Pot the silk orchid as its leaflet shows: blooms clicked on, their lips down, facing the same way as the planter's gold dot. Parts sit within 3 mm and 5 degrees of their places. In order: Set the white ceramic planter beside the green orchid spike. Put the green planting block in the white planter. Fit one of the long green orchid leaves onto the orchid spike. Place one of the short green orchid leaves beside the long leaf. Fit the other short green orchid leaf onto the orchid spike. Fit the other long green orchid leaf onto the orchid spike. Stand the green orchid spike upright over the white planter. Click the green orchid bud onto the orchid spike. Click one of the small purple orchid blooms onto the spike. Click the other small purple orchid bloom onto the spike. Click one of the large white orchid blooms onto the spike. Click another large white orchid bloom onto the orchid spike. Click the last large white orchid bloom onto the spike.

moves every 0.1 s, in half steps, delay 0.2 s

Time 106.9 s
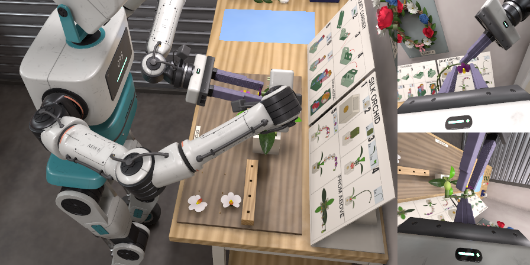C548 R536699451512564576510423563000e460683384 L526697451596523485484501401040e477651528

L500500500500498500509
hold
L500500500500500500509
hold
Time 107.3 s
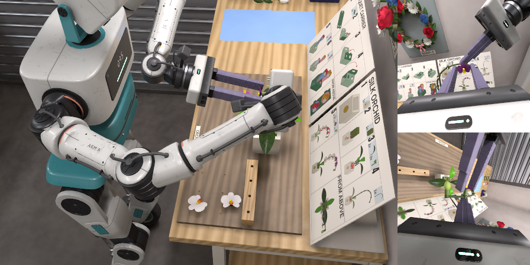C548 R536699451512564576510423563000e460683384 L526697451596523485485501401042e477651528

hold
L500500500500500500509
hold
hold
L500500500500500500490
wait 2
R497500501 L502500501
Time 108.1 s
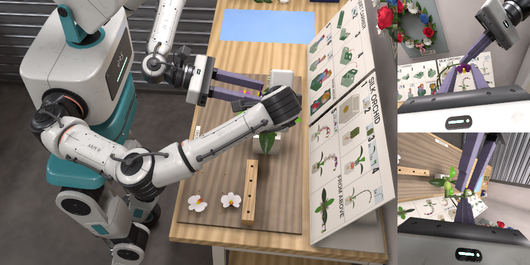C548 R536699451512564576510423563000e460683384 L526697451596523485485501401043e477651528

R494502501 L507500500
R493502503499498502500 L513500502
R488502507499494502500 L518498502500498500500
R483502508499492504500 L521498505
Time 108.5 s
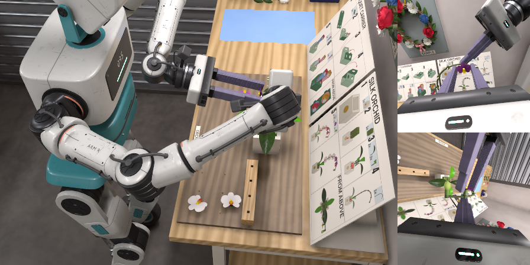C548 R535699451512564576510423563000e459683384 L526697451596523485484501401042e477651528

R477502509 L524496504498496499500
R474502509499492504500 L528496505
hold
L529496507498496496500
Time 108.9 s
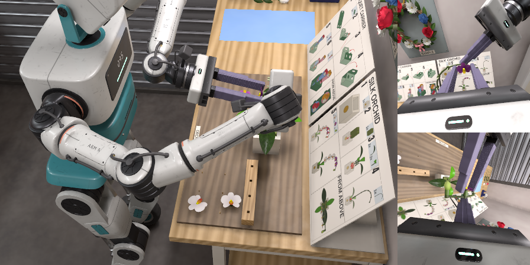C548 R536699451512564576510423564000e460683384 L527697451596524485484501401042e477651528

hold
hold
R481502506499492504500 L521498505498498499500
R487502505501494503500 L515498503
